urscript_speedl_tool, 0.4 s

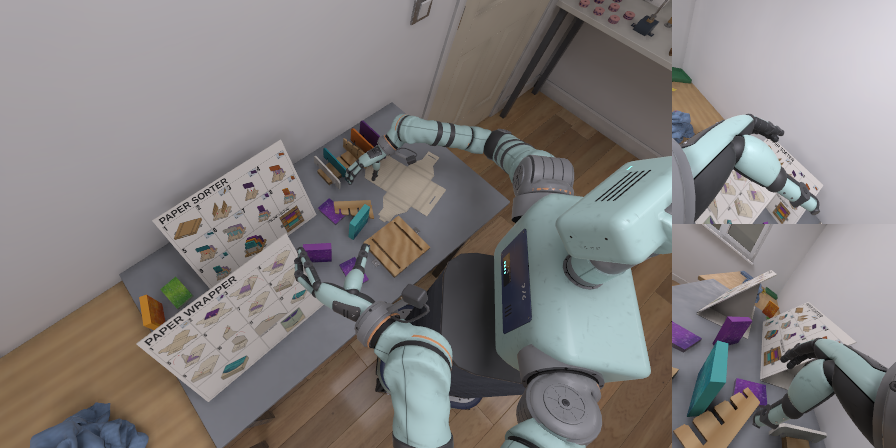R 87 938 634, -20 95 -23, -92 -27 -27, 70, tips 12 -2 105, 20 80 105, 5 81 105. L -1 513 212, -5 27 96, 100 -7 7, 81, tips 13 10 103, 18 -89 104, 3 -89 105. Base. Camera 1107, 1 89 45, 100 -1 0

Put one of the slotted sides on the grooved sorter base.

speedl(in_tool([0.001, 0.006, 0.011, 0.13, 0.00, -0.71]), a=5) # right
rq_move(33) # right
set_thumb([0.000, 0.000, 0.000]) # right
set_index([0.000, 0.000, 0.000]) # right
set_middle([0.000, 0.000, 0.000]) # right
speedl(in_tool([0.000, 0.000, 0.000, 0.00, 0.00, 0.00]), a=5) # left
rq_move(0) # left
set_thumb([0.000, 0.000, 0.000]) # left
set_index([0.000, 0.000, 0.000]) # left
set_middle([0.000, 0.000, 0.000]) # left
set_base([0.000, 0.000, 0.000])
